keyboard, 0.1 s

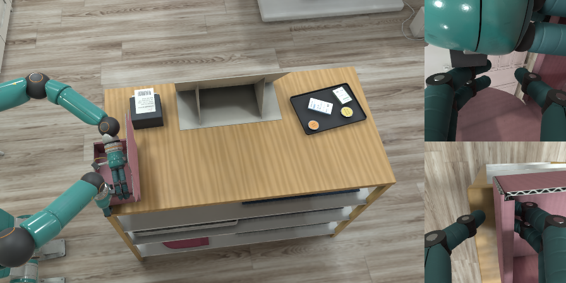R -353 1353 471, 0 100 8, -14 -8 99, 23, tips 0 -21 145, 12 19 146, -12 19 146. L -286 1265 472, 24 41 -88, -11 91 39, 29, tips 0 33 150, 12 -13 147, -12 -13 147. Base. Camera 2203, 1 88 47, 100 -1 0

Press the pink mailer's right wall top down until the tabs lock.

L> z6 thumb 0 -4 -1
